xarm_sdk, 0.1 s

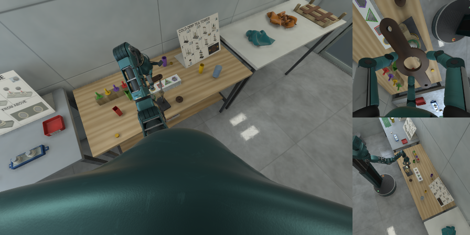R 575 195 306, 0 -1 -100, -94 35 0, 72, tips 0 -42 152, 40 23 152, -39 22 152. Base. Camera 91 4 883, 43 2 -90, 6 -100 0
arm.set_servo_cartesian([575.1, 195.1, 306.3, -179.8, -0.3, -110.5])
arm.set_gripper_position(413)
arm.move_thumb(0.0, -41.6, 152.3)
arm.move_index(40.1, 23.2, 152.2)
arm.move_middle(-38.6, 22.3, 152.0)
base.move(0.0, 0.0, 0.0)

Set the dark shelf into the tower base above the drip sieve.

arm.set_servo_cartesian([572.5, 196.5, 301.2, -180.0, -0.1, -110.2])
arm.set_gripper_position(328)
arm.move_thumb(0.0, -31.5, 150.3)
arm.move_index(20.2, 15.2, 148.1)
arm.move_middle(-18.6, 17.3, 147.9)
base.move(-0.3, 0.0, 0.0)
